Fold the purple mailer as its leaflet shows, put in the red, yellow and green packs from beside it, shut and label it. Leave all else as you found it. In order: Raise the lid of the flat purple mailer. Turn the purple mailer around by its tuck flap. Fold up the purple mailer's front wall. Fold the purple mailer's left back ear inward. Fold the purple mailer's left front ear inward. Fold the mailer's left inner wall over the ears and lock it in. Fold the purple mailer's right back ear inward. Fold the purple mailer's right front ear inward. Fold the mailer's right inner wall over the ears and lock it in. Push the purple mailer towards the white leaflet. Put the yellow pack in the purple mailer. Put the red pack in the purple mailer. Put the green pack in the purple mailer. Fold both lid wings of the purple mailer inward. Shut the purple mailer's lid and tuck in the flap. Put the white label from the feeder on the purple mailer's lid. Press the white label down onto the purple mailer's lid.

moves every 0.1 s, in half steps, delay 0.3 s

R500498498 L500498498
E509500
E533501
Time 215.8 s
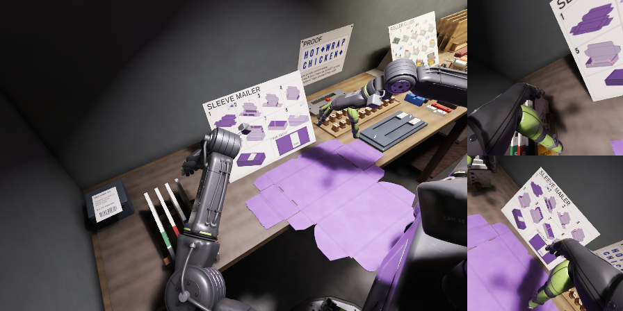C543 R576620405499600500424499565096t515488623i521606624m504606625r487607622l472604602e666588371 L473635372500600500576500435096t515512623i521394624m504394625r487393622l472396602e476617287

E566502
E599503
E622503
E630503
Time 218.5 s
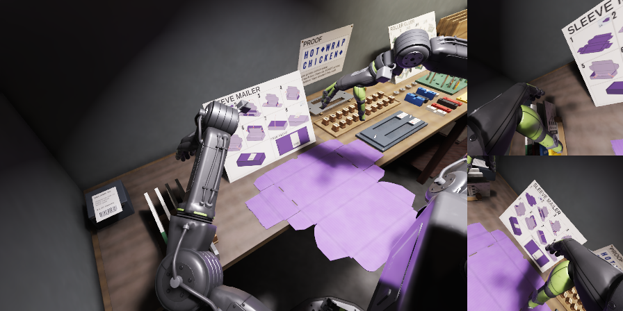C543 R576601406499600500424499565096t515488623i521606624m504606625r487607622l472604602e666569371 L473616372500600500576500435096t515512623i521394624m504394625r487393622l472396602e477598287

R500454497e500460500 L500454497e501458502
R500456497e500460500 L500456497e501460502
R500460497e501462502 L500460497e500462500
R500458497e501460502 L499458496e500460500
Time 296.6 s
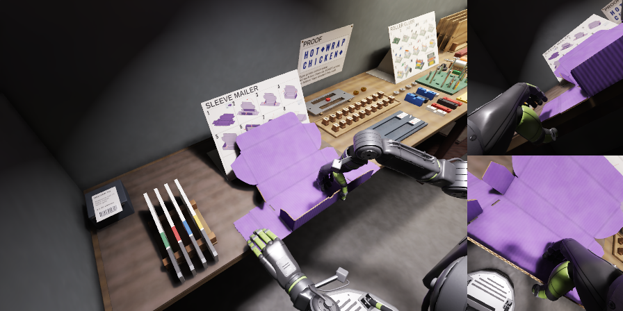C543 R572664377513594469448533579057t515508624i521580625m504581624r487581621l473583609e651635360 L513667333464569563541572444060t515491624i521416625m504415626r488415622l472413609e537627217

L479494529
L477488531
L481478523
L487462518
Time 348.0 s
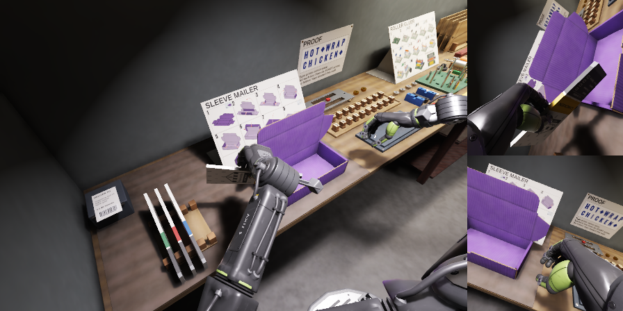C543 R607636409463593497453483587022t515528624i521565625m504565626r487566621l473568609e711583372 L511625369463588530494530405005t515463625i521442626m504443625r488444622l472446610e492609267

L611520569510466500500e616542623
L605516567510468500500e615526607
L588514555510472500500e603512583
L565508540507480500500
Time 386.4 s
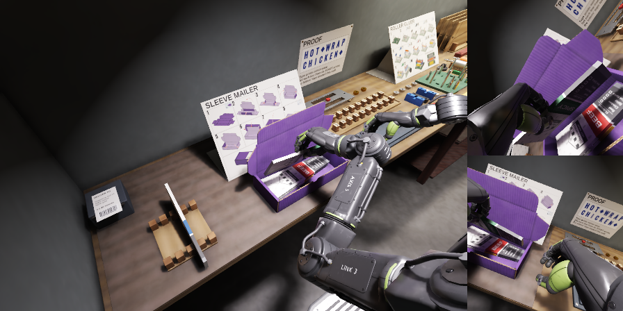C543 R607636409462593497453484587022t515528624i521565625m504565626r487566621l473568609e711583372 L549636395451583525536545418005t515466625i521446626m504446626r488445621l472450610e540633303

L497538500512498507500
L500530497512498507500e497506490
L501524496511500506500
L501512496
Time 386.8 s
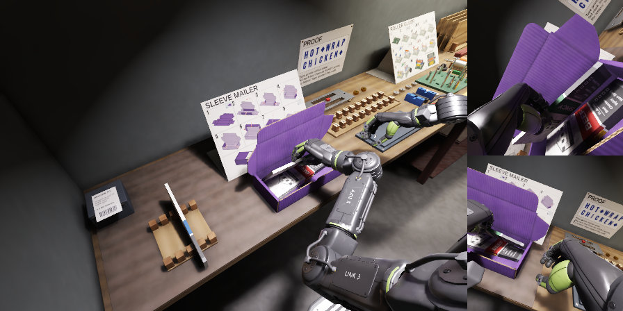C543 R607636409462593497453484587022t515528624i521565625m504565626r487566621l473568609e711583372 L548647397445578530537555425005t515466625i521446626m504446626r488445621l472450610e542635299

hold
hold
L498502496491516488500t500488497i499507498m500505498
L496504495485530477500t500497499i500502499m500501499
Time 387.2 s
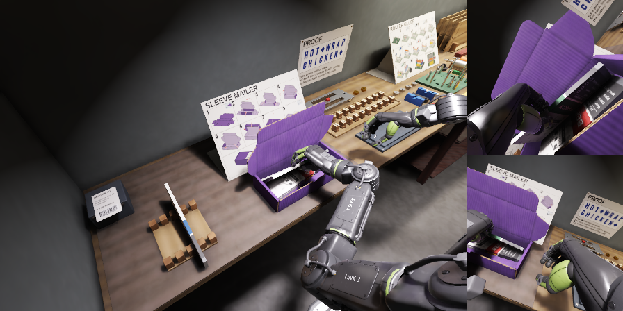C543 R607636409462593497453484587022t515528624i521565625m504565626r487566621l473568609e711583372 L548650397443575534536560428005t515466625i521446626m504446626r488445621l472450610e542636298

L495510494480526473500t500501500i500499500m500498500r500498500l500498500
L496516495481516476500t499503499i500497499m500495500r500496500l500496500
L498518496481506481500t499505499i500491500m500490500r500493500l500493500
L500520497482498484500t499511499i500483500m500488500r500488501l500481500
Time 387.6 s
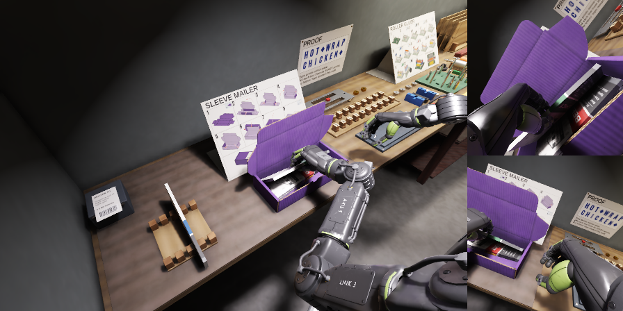C543 R607636409462593497453484587022t515528624i521565625m504565626r487566621l473568609e711583372 L548652396459585534531548418008t516468625i521444626m504446625r488445621l472450610e535636294

L501520496481492486500t499511499i500486499m500489500l500485500
L502516491479490487500t500507500i500493499r499493500e509492522
L502508487477492488500t500501500i500501500l500495499
L505494486475494487500t500498500i500503500
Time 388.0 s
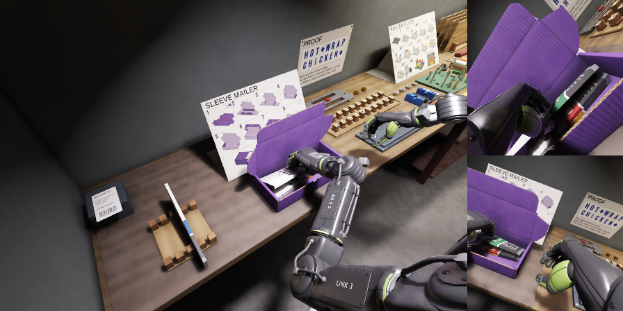C543 R607636409462593497453484587022t515528624i521565625m504565626r487566621l473568609e711583372 L549657396471593521536532412033t515478624i521429626m504433625r488433622l472434610e536635296

L503460492481500489500t500496500i500503500l500497500
L497424498491504496500t500496500
L494414501496506499500
L494426501496506499500
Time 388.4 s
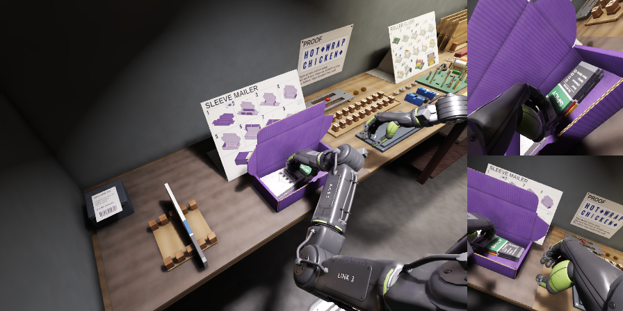C543 R607636409462593497453484587022t515528624i521565625m504565626r487566621l473568609e711583372 L550655393479598504541513410034t515479624i521430625m504430625r487430621l472429609e537633302

L497454500
hold
hold
hold
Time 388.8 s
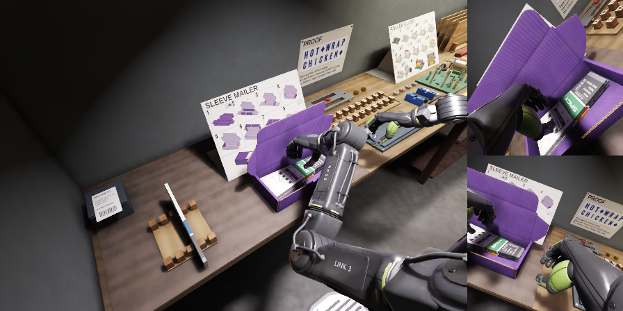C543 R607636409462593497453484587022t515528624i521565625m504565626r487566621l473568609e711583372 L549641394480598502538510408031t515476624i521431625m504430625r487430621l472428609e536628307

R493494510498502503500 L475488477510492490500t500499500r500504501l500504500
R485490524496504509500 L448476452518486479500t500494499i500503500m500502500e449514448
R477484535494506515500 L425466430525480469500t500499500i500500501m500501500r500503500e418508422
R472480544491508518500 L414460417530476463500t500494499i500503500m500502500e426512401
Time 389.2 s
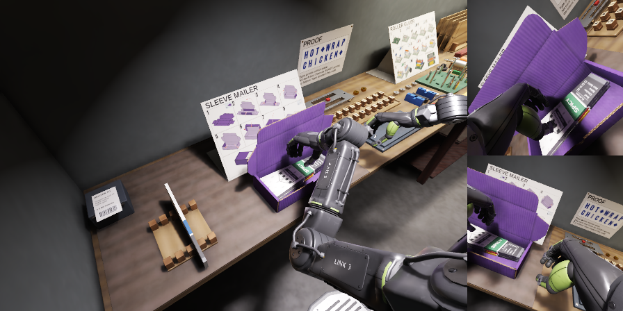C543 R607636410462592497453484587022t515528624i521565625m504565626r487566621l473568609e711583372 L549640393480598503538511408030t515476624i521431625m504430625r487430621l472428609e536628308

R470480555490508520500 L410460414532474459500t500499501m500503500
R469480559492510521500 L410462419534472461500t500497500i500504499m500502500
R468478561491510523500 L411468439534466463500t500501501i500501500m500502500
R468478561491510523500 L416476463537462467500t500496499i500503500
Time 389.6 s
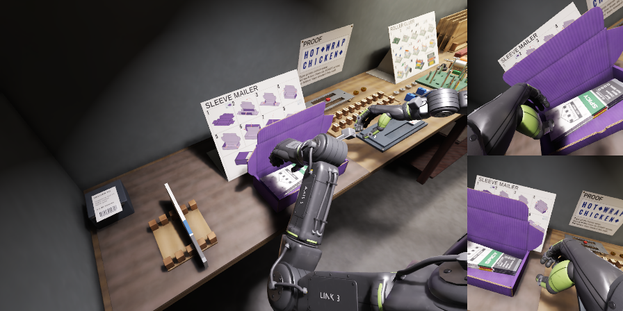C543 R600632420450586493460484590022t515528624i521565625m504565626r487566621l473568609e706587375 L530632377506597525559517421023t515471624i521434625m504433625r487434621l472432609e521633285

R470480557492510521500 L421486489536458472500t500501500i500500501
R473484550493508520500e471512519 L427494508535454476500
R478486541494506515500e475508517 L434498519533454479500i500499500
R483488530494506511500 L445500521527460483500
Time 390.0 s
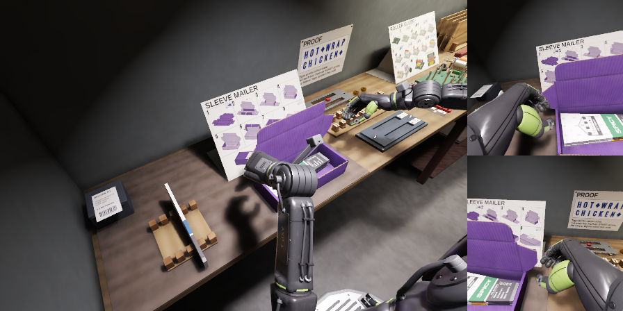C543 R593628433435576491469485594022t515528624i521565625m504565626r487566621l473568609e700593379 L512626369518583553582517445019t515469624i521436625m504435625r487434621l472432609e523637268

R491492513498504506500 L468500513516476489500
R498494503500502503500 L490498503505490496500
hold
L501498496
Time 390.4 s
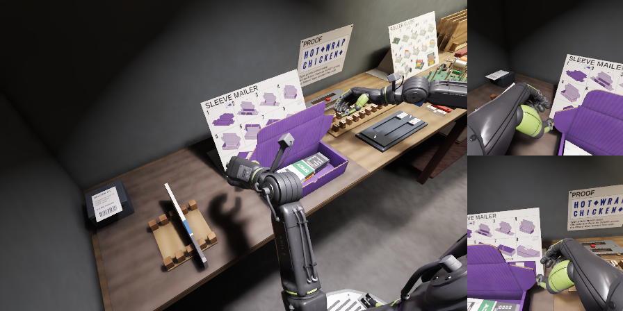C543 R589626440429569490474486596022t515528624i521565625m504565626r487566621l473568609e695594381 L501626374511569572595513473022t515471624i521435625m504435625r487434621l472432609e532641271

hold
hold
R498498496
R499498494
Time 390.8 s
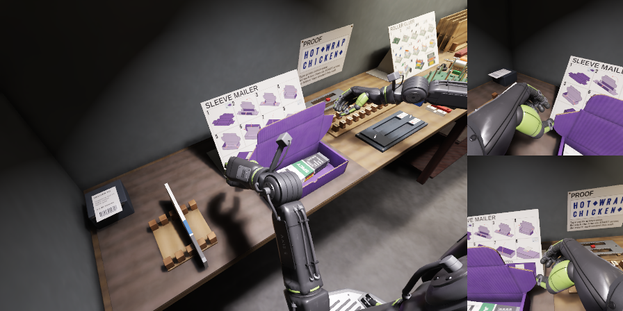C543 R589625440428569491474486596022t515528624i521565625m504565626r487566621l473568609e695594381 L500626374510569572596514474022t515471624i521435625m504435625r487434621l472432609e533641271

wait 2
R500496497
hold
R490500490500502500500 L505502506
R472508477500504500500 L513508522500498500500e503498517
R458512469500506500500 L521512533500496500500e496494522
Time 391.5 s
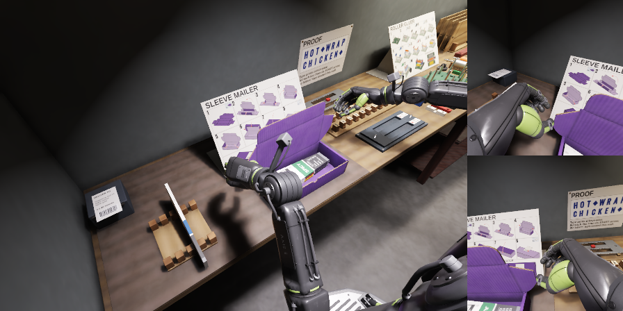C543 R589625440428569491474486596022t515528624i521565625m504565626r487566621l473568609e696594381 L500626374510569572596514474022t515471624i521435625m504435625r487434621l472432609e533641271

R455512470500508500500 L523514537500496500500e489492522
R466510475500506500500 L517510527500496500500e490494517
R483502485500504500500 L507504510
hold
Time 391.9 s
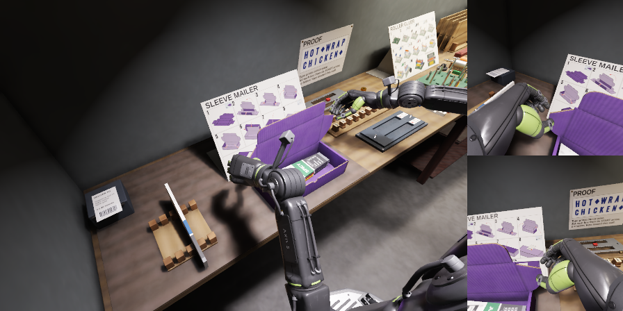C543 R584627437428569493477486596022t515528624i521565625m504565626r487566621l473568609e693599381 L503628378509569572596514475022t515471624i521435625m504435625r487434621l472432609e533641274

hold
hold
hold
hold
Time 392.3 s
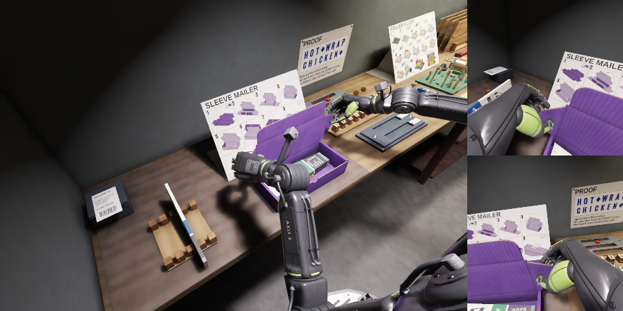C543 R579629434428569495480487597022t515528624i521565625m504565626r487566621l473568609e689604380 L505629382507569572596514477022t515471624i521435625m504435625r487434621l472432609e532640276

hold
R500498497 L498498496
hold
hold
hold
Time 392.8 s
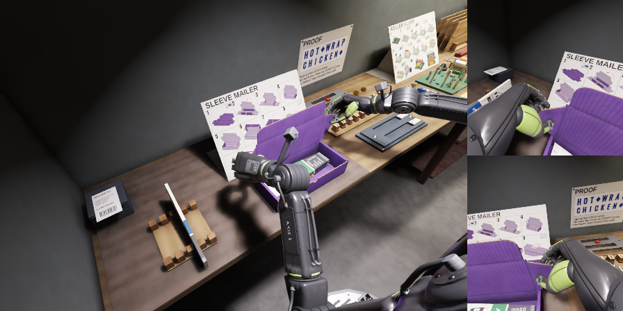C543 R580629434428569495480487597022t515528624i521565625m504565626r487566621l473568609e689604380 L505629382507569572596514477022t515471624i521435625m504435625r487434621l472432609e532640276

R500498493500510500500t500505500i500496500m500494499r500496500l500495500 L502500497500488500500t500496500i500505500m500505500r500505500l500505500e501500508
R500498490500522500500 L505500496500478500500e504500515
R501498488500528500500t500505500i500496500m500495500r500496500l500495500 L510498497501472498500t500496500i500505500m500505500r500505500l500505500e505498521
R501496488500526500500t500504500i500496500m500495500r500496500l500495500 L508496496501474498500t500497500i500505500m500505500r500505500l500505500e502496521
R500496493500516500500t500504500i500496500m500495500r500501500l500495500 L505498496500484500500t500497500i500505500m500505500r500505500l500505500e501496513
